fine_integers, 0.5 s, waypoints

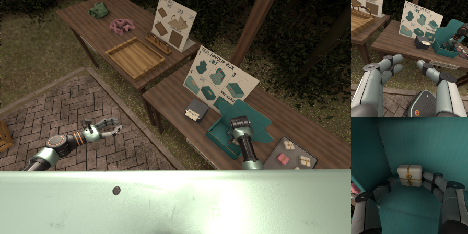R 389 -377 30, 1 -34 -94, 70 67 -23, 58, tips 0 -38 146, 12 36 146, -12 37 147. L 407 288 206, 57 -73 -36, -71 -67 24, 30, tips 0 24 146, 12 -23 147, -12 -23 147. Base. Camera 115 1 825, 47 0 -88, -1 -100 0
38871,-37710,3027,11226,27356,-4768,5805,0,-3847,14554,1151,3610,14559,-1152,3728,14676,40670,28758,20584,20635,-6972,12470,3017,0,2438,14577,1151,-2289,14660,-1152,-2289,14660,0,0,0

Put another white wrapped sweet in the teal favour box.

36047,-37615,10120,13062,26556,-4633,5997,0,-3885,14556,1152,3786,14638,-1152,3769,14680,40733,28756,20554,20640,-6980,12475,3011,0,2443,14596,1152,-2290,14699,-1152,-2290,14699,5,26,1
